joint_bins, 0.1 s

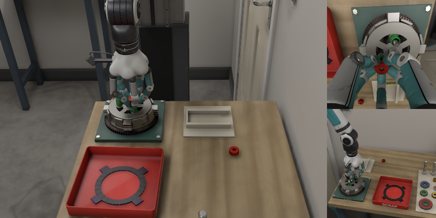R joints 0 34 120 1 26 -124, 503 5 951, 0 0 -100, -56 83 0, 20, tips 0 -18 146, 17 -6 146, 10 15 146, -11 14 146, -17 -5 146. Torso joints 816. Base. Camera 1372 173 1562, -80 -8 -59, -7 100 -5

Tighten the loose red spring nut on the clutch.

128 127 129 128 128 168 8 128 128 128 128 128 128 128 128 128 128 128 128 128 128 128 128 128 128 128
